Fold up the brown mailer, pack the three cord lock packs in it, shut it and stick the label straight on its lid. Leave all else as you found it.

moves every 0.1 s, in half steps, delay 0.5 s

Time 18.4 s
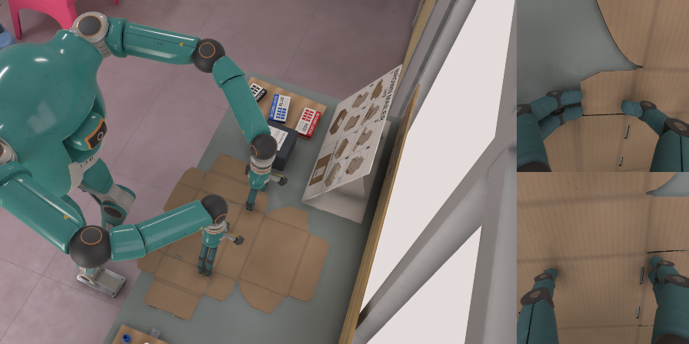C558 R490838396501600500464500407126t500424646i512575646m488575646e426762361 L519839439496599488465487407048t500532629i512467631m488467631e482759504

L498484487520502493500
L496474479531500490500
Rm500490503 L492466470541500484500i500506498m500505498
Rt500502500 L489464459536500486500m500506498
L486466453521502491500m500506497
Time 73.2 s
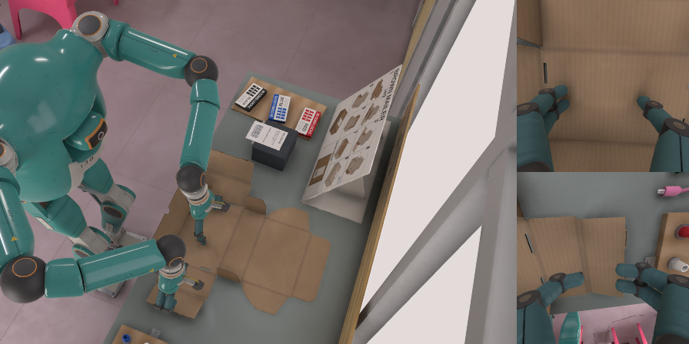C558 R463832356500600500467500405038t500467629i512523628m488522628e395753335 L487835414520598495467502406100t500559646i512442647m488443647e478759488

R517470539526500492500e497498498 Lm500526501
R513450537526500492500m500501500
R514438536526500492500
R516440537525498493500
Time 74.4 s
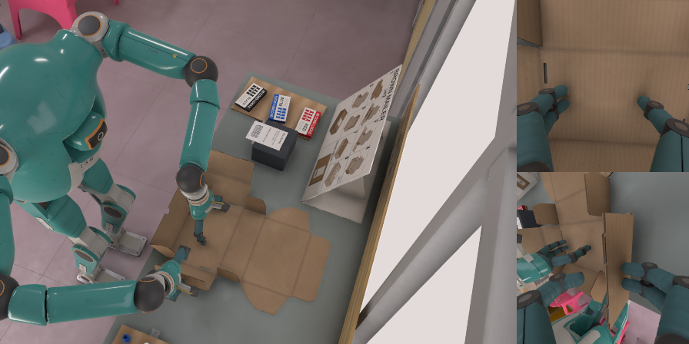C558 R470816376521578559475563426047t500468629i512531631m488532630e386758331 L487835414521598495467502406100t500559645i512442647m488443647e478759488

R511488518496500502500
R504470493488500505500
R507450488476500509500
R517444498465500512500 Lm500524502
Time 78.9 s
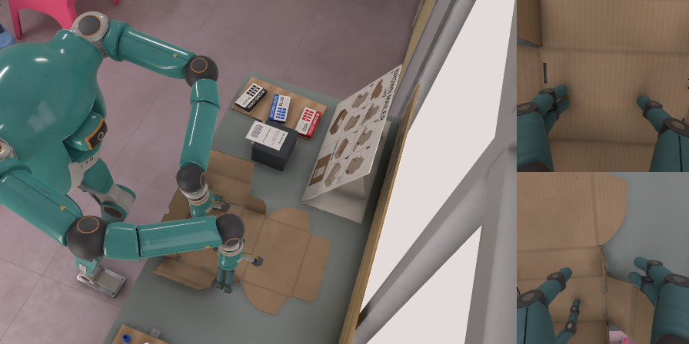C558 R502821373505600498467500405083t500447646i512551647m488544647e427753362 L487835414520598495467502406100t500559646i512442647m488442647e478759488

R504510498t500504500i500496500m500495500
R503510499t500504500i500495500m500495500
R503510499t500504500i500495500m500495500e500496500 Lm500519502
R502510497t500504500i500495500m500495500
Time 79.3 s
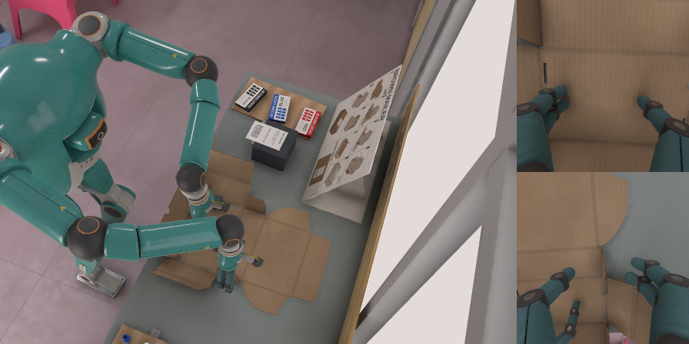C558 R502822373505600498467500405073t500452646i512547647m488538647e427754362 L487835414520598495467502406100t500559646i512442647m488443647e478759488

R502508497t500504500i500495500m500495500
R504508498t500505500i500495500m500495500
R504510498t500505500i500495500m500495500
R503510499t500505500i500495500m500495500
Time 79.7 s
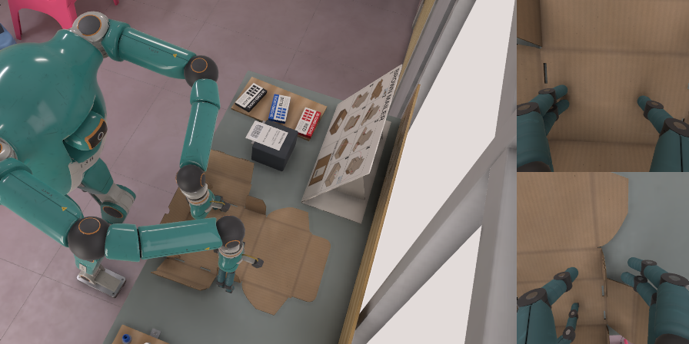C558 R503824373505600498467500405064t500456646i512542647m488533647e427754362 L487835414520598495467502406100t500559645i512442647m488443646e478759488

R503508499t500505500i500495500m500495500 Lm500519503
R504510498t500506500i500494500m500495500
R504510498t500506500i500494500m500495500
R504510498t500506500i500494500m500495500 Lm500519503
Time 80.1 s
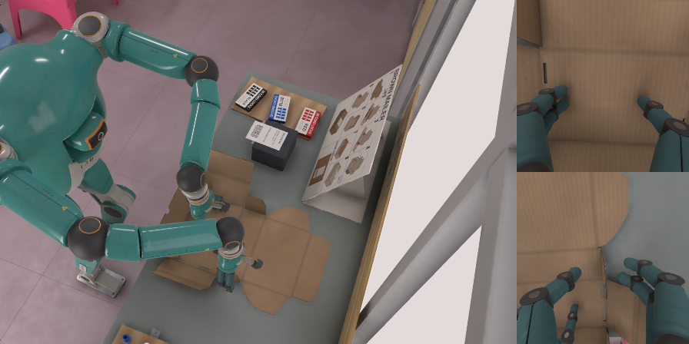C558 R502825373505600498467500405053t500462646i512536647m488527647e427754362 L487835414520598495467502406100t500559645i512442647m488443646e478759488

R504510498t500506500i500494500m500495500
R502510497t500506500i500494500m500495500
R501510498t500506500i500494500m500495500
R503508499t500506500i500494500m500495500
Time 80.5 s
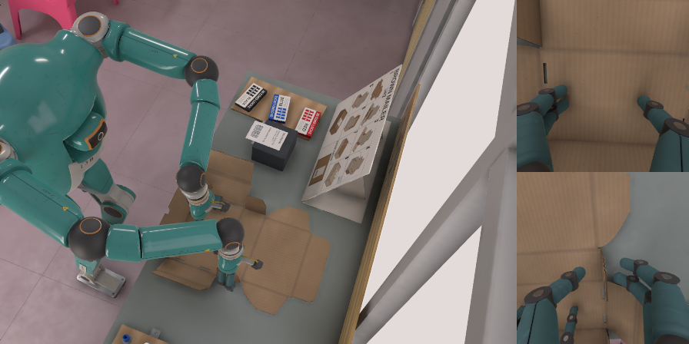C558 R502827373505600498467500405041t500468646i512530647m488521647e427755362 L487835414520598495467502406100t500559645i512442647m488442646e478759488

Rt500506500i500494500m500495500 Lm500518503
R504506500t500506500i500494500m500495500
Rt500506500i500494500m500494500 Lt500500501
R504504500t500506500i500494500m500494500
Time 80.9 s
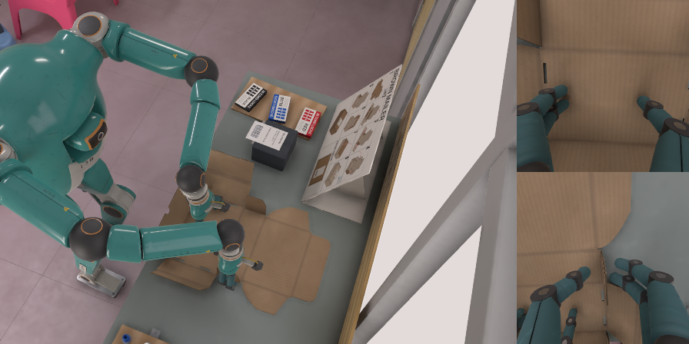C558 R502828373505600498467500405027t500475646i512523647m488516647e427756362 L487835414520598495467502406100t500559645i512442647m488442647e478759488

Rt500506500i500494500m500495500
Rt500506499i500494499
R503502499t500506499i500494499 Lm500518502
Rt500501499i500494499
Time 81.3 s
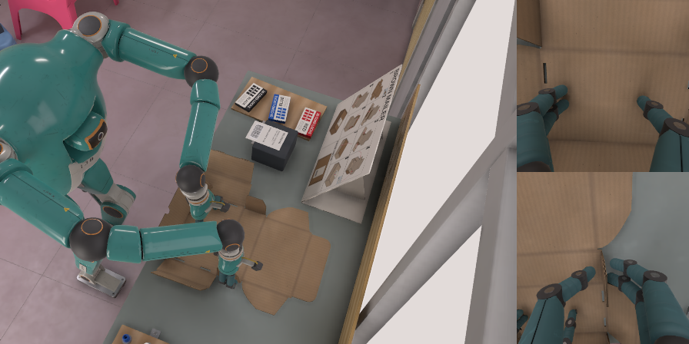C558 R502829373505600498467500405014t500482646i512516647m488510647e428756362 L487835414520598495467502406100t500559645i512442647m488442647e478759488

Rt500502499i500499499m500496498
Rt500507497i500497498m500492496
Rt500513494i500495497m500489495
Rt500514494i500492497m500488495 Lt500501500
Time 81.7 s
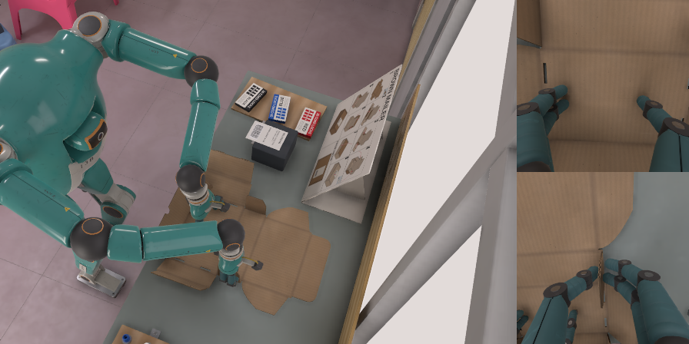C558 R503829374505600498467500405002t500489646i512510647m488506648e428756363 L487835414520598495467502406100t500559646i512442647m488442647e478759488

R498498499499500497500i500493497 Lm500517502
R492492502499500495500
R480486507497500489500m500488494
R472482509496500486500
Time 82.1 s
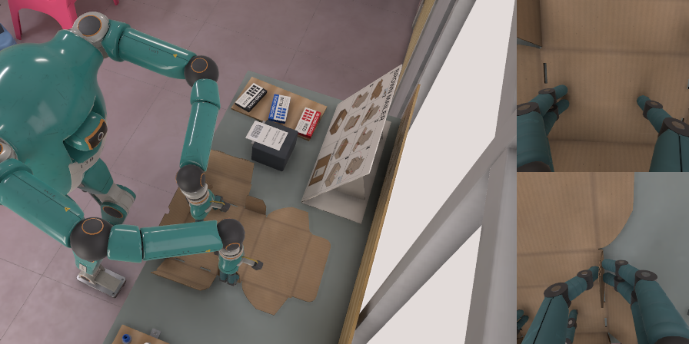C558 R503829374505600498467500405000t500489646i512506645m488506647e428756363 L487835414520598495467502406100t500559646i512442647m488442647e478759488

R465484512495500485500 Lt500500499
R462488515495500485500
R457494515496500486500e462472467
R456500516495500488500 Lt500501500
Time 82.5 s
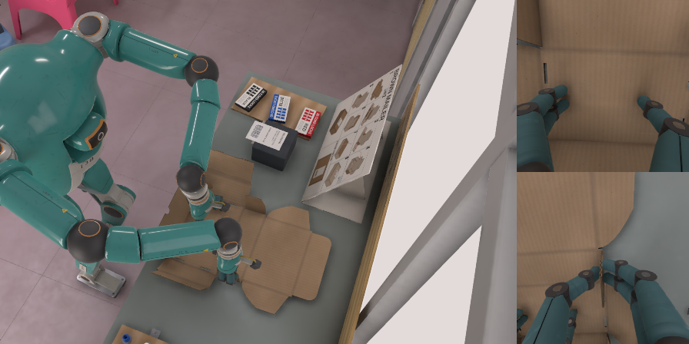C558 R501827374508600497467500405000t500491645i512506645m488506648e424753358 L487835414520598495467502406100t500559646i512442647m488443647e478759488

R456508516495500488500 Lm500516503
R456516516496500486500 Lt500501501
R458522513496500486500
R461528512495500488500
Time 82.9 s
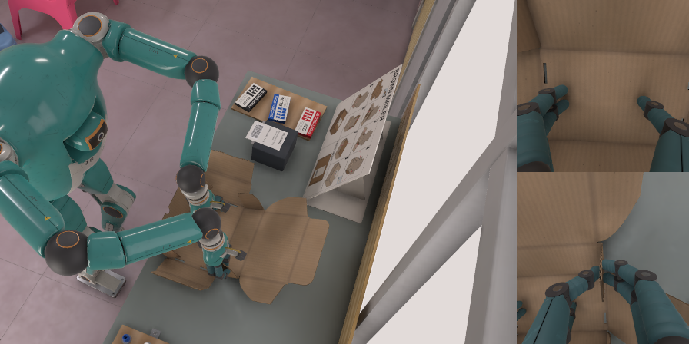C558 R494824377521598493467500405000t500490646i512506645m488505647e415748349 L487835414520598495467502406100t500559645i512442647m488442646e478759488

R469530510496500491500 Lt500501501
R477526508497500494500 L499532502
R486520504 L500514500497500501500
L500490500500500500500
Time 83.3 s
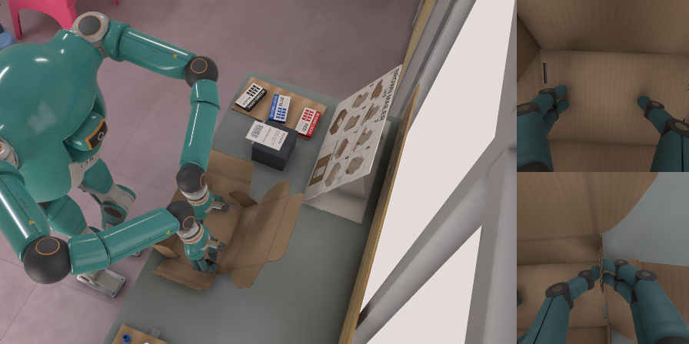C558 R485824380532594489467500406000t500490646i512506645m488505647e409746344 L487835414520598495467502406100t500559645i512442647m488442647e478759488

L501482498
Lt500499500m500502500
Lm500489498
Lm500487498
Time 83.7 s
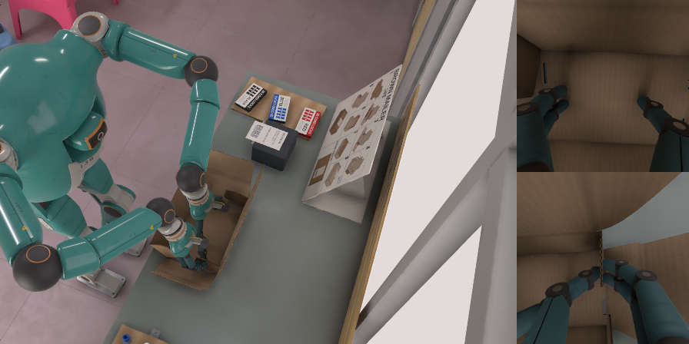C558 R480828382540591486467500406000t500491645i512506645m488505647e406747342 L487835414520598495466502406100t500559646i512442647m488443647e478759488

Lm500489498
hold
hold
L499506502
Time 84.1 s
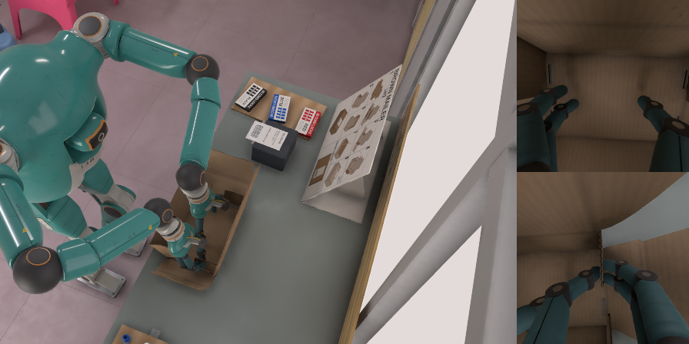C558 R480828382540591486467500406000t500491645i512506645m488505647e406747342 L487832414521598495466502406094t500560646i512442647m488455649e478758489

hold
hold
hold
Rt500515492i500491496m500486493 L498488499t500492500i500507500m500506500
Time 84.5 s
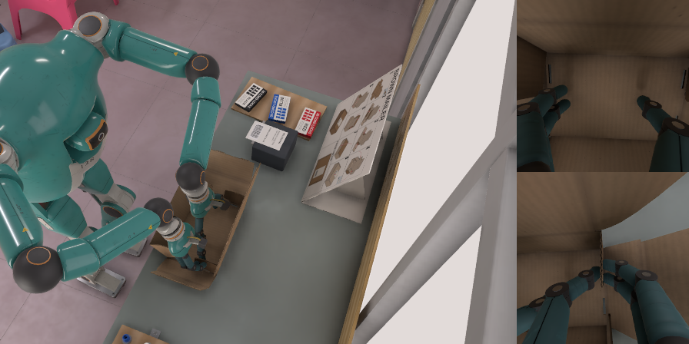C558 R480828382540591486467500406000t500491645i512506645m488505647e406747342 L487832414521598495466502406099t500559646i512442647m488443647e478757489

Rt500522487i500485493m500480489 L497468501t500487500i500512500m500511500
Rt500524486i500483492m500478488 L494442506495498501500i500512500m500512500
L492426514487496506500i500512500m500512500
L488428530471492514500t500497499i500512500m500512500
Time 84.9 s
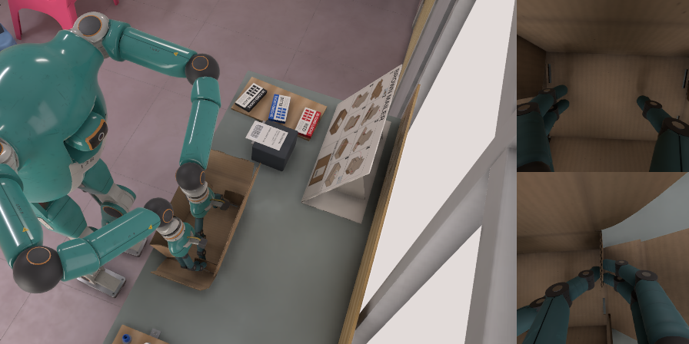C558 R480828382540591486467500406000t500491645i512506645m488505647e406747342 L487833414521598495466502406100t500559646i512442647m488442647e478758489

L483444546457490519500t500497499i500512500m500512500
L482454556446488522500t500494500i500512500m500512500
L481460558442486525500t500492500i500506500m500510500
L484472553447488525500t500488500i500505500m500505500
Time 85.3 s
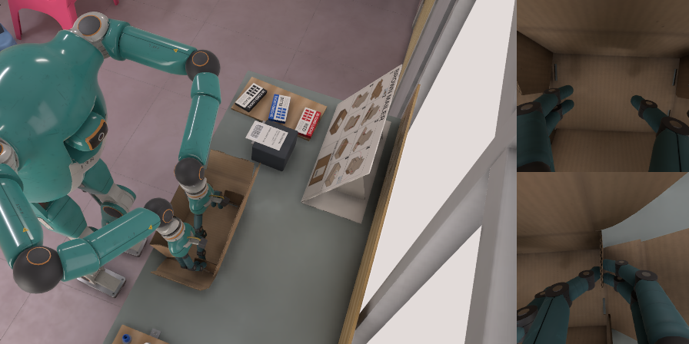C558 R480828382540591486467500406000t500491645i512506645m488505647e406747342 L486823415520598492467499406077t500547646i512453647m488453647e480752494

L487486543454490520500t500488500i500504500m500504500
L493506533463492516500t500495499i500507499m500506499e477528588
L496520523472494512500t500498500i500502500m500502500
L499522513483496509500t500494499i500504499m500504499
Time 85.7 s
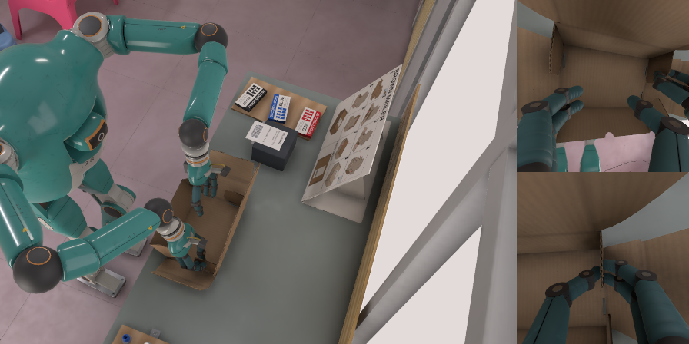C558 R480828382540591486467500406000t500491645i512506645m488505647e406747342 L482811424509591460477463410059t500542646i512467647m488467647e483753525

L501516507491498504500t500486497i500509498m500509498
Lt500499500i500499500m500498500
L500504500499500502500
Lt500506502m500494501
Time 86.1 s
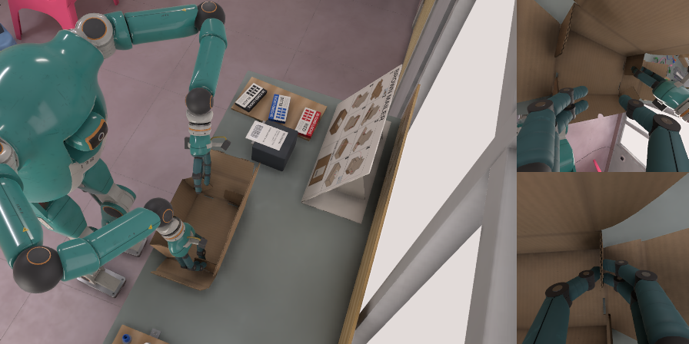C558 R480828382540591486467500406000t500491645i512506645m488505647e406747342 L479809432502575434490434425042t500531645i512473646m488473646e479759546

hold
hold
hold
L503500499
